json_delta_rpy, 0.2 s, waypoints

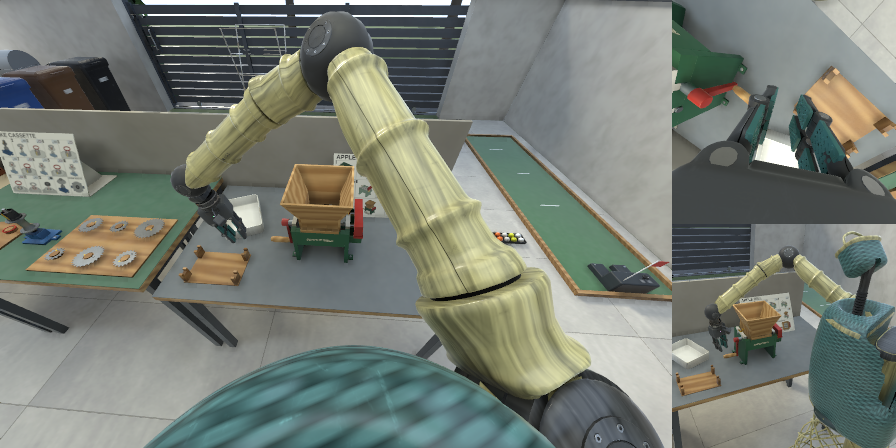R 726 128 217, 0 -22 -98, 3 98 -22, 28. Base. Head -19 46. Camera 127 -27 791, 66 -23 -72, -32 -95 0

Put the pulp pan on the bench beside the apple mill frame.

{"arm": {"position": {"x": 18.6, "y": 7.3, "z": -14.2}, "rotation": {"roll": 1.5, "pitch": -0.4, "yaw": -9.0}}}
